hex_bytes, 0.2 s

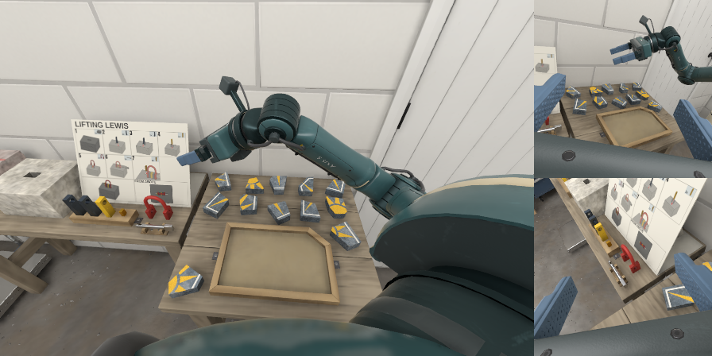R -143 265 393, -78 51 36, 45 6 89, 99. L -391 151 43, 59 9 80, 80 -4 -59, 110. Base. Head -32 42. Camera 1375, 0 67 74, 100 0 0

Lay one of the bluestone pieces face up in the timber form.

67D8D39987626C083B19A800800800800800800000800800800800800
